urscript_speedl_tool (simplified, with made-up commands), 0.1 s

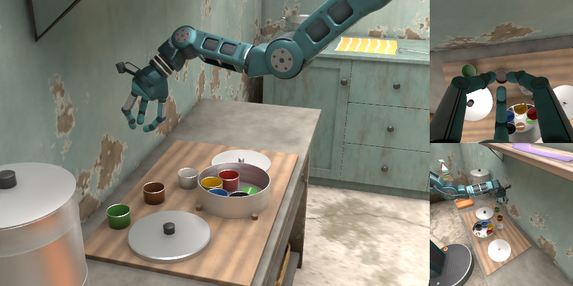R -196 519 1241, -31 94 13, 78 17 60, 21, tips 0 -19 153, 16 9 153, -16 9 152. Base. Camera 758, 0 42 91, 100 1 0

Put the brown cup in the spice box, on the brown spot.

speedl(in_tool([-0.014, 0.008, 0.047, 0.00, 0.00, 0.00]), a=5)
rq_move(219)
set_thumb([0.000, 0.000, 0.000])
set_index([0.000, 0.000, 0.000])
set_middle([0.000, 0.000, 0.000])
set_base([0.000, 0.000, 0.00])
